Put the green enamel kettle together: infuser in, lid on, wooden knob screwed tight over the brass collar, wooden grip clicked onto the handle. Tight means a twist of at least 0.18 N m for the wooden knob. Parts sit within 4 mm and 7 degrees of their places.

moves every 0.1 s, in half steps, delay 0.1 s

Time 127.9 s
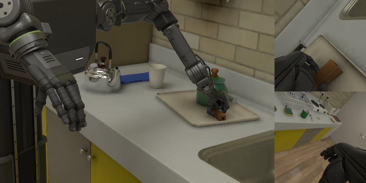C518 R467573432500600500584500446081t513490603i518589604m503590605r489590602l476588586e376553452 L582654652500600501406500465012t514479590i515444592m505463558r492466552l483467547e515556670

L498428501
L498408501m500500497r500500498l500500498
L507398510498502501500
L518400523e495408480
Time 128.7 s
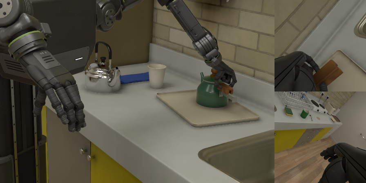C518 R467573432500600500584500446081t513490603i518589604m503590605r489590602l476588586e376553452 L589629660499600500406500466012t514478591i515445592m505462553r492466548l482466544e515533667

L526496530r499499499l500499499
hold
hold
hold
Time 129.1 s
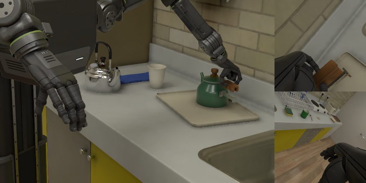C518 R468573432500600500584500446081t513490603i518589604m503590605r489590602l476588586e376552452 L594629665500600500406500466012t514479591i515445592m505462552r491465547l482465543e517534665

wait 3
L497500499
L497500499
hold
hold
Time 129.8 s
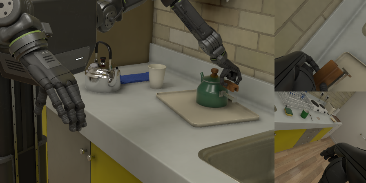C518 R468573432500600500584500446081t513490603i518589604m503590605r489590602l476588586e376552452 L594629664500600500406500466012t514479591i515445592m505462552r491465547l482465543e517534665

L496514502
Re504508498 L496528502
L496534502
L496528502
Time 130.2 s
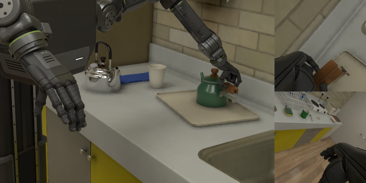C518 R468573432500600500584500446081t513490603i518589604m503590605r489590602l476588586e376553452 L594633665500600500406500466012t514479591i515445592m505462552r491465547l482465543e517538666

L498522501
L497518499
hold
hold
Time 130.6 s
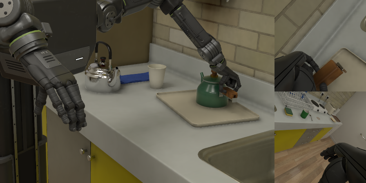C518 R468573432500600500584500446081t513490603i518589604m503590605r489590602l476588586e376552452 L594637665500600500406500466012t514479591i515445592m505462552r491465547l482465543e517542667

L498500501
hold
hold
L498506501t501490496i502512494m500500501r500499500
L496512502t502482491i504519489r500499501l500500501
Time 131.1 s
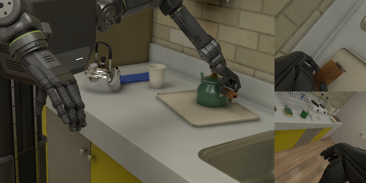C518 R468573432500600500584500446081t513490603i518589604m503590605r489590602l476588586e376552452 L594637665500600500406500466012t514479591i515445592m505462552r491465547l482465543e517542667

L495512503t503476487i505524484
L495510504
L496508506t503475486i506525483r500500499
L495510509m500500499l500500499
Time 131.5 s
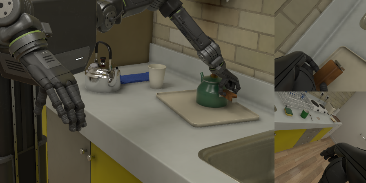C518 R467573432500600500584500446081t513490603i518589604m503590605r489590602l476588586e376552452 L594639665500600500406500466012t514478591i514445592m505462553r491464548l482465543e517544668

L494514512
L494516512
L494516512498500501500
hold
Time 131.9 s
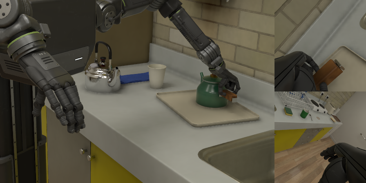C518 R467574431500600500584500446081t513490603i518589604m503590605r489590602l476588586e376552452 L594639665500600500406500467012t514478591i515444592m505462552r491464547l481465543e517545668

hold
hold
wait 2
L496510506t501481491i504520489
L498504505t500493497i501508497
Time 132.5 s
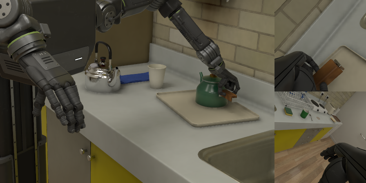C518 R467574431500600500584500446081t513490603i518589604m503590605r489590602l476588586e376552452 L593639665500600500406500467012t515478591i515444592m505462552r491464547l481465543e517545668

L498502505t500501500i500500501
L498500505t500502500i500499500
Lt500503500i500498500
L498494501t499503500i500497500
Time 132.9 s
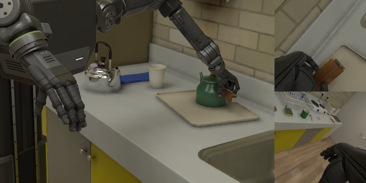C518 R468573432500600500584500446081t513490603i518589604m503590605r489590602l476588586e376552452 L593639666500600500406500466014t515480591i514443592m505462552r491464547l481465543e517544668

L497470499t499505500i500494500m500500502r500501501l500500501
L493444495t499502500i500497500m500501504r500502502
L473422482t499506500i499493499m500501506r500501505l501501504
L448414465t499505500i499494499m500501506l501501503
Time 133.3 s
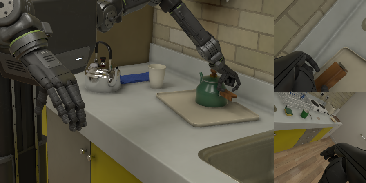C518 R468573432500600500584500446081t513490603i518589604m503590605r489590602l476588586e376552452 L593633666500600500406500466021t514484591i514438592m505463555r492466548l481465543e517540667

L424418453t498504500m500500505r500500503l501501505
L413428449t499502500r500500502
L420444454m500500502l500501503
L438458463r500500502l500500501
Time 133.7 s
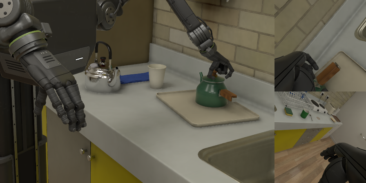C518 R467573432500600500584500446081t513490603i518589604m503590605r489590602l476588586e376552452 L581619657501600500406501466028t512489591i513433591m505463561r492466553l482467549e510523666

L463478478l500500501e482468491
Lr500500502
L495498498
hold
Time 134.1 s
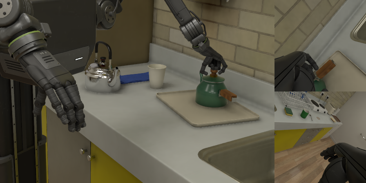C518 R467573432500600500584500446081t513490603i518589604m503590605r489590602l476588586e376552452 L575615654500600500406500466028t513489591i513433591m505464562r492466555l482467550e505517665

hold
hold
hold
hold
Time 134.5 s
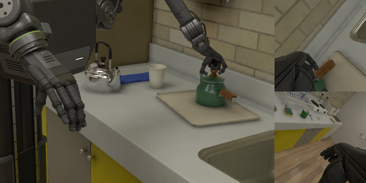C518 R467573432500600500584500446081t513490603i518589604m503590605r489590602l476588586e376552452 L575615654500600500406500466028t513489591i513433591m505464562r492466555l482467550e505516665

hold
hold
hold
hold
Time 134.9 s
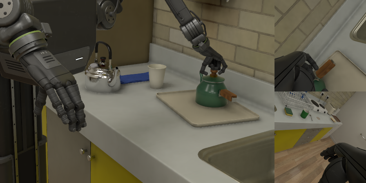C518 R467573432500600500584500446081t513490603i518589604m503590605r489590602l476588586e376552452 L575615654500600500406500466028t513489591i513433591m505464562r492466555l482467550e505516665

done
